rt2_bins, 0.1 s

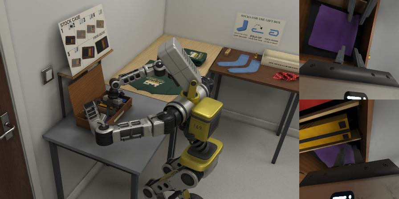R 502 107 40, -6 29 -95, -98 -17 1, 25. L 485 206 42, 8 -47 -88, -98 -18 0, 25. Base. Camera -529 1288 1199, 45 -71 -55, -82 -57 6

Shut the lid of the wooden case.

0 127 128 134 128 128 128 198 127 128 133 128 128 128 196 128 128 128
